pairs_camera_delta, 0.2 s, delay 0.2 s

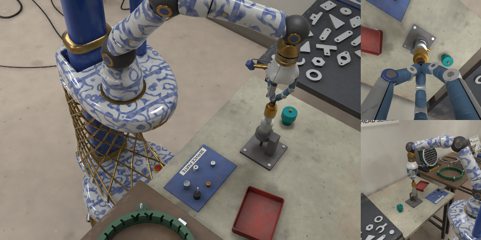R 279 -71 1272, -3 62 79, 61 -62 50, 1, tips 0 -7 147, 8 4 147, -8 4 147. Base. Camera 1213, 2 -62 -78

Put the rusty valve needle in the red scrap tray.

position x=+1 y=-27 z=-37 rotation rx=-0.3 ry=-0.3 rz=-0.1 grip=-1 thumb thumb_x=+0 thumb_y=+4 thumb_z=-2 index index_x=-6 index_y=-3 index_z=-3 middle middle_x=+6 middle_y=-3 middle_z=-3 | base forward=+0 left=+0 turn_left=+0.0
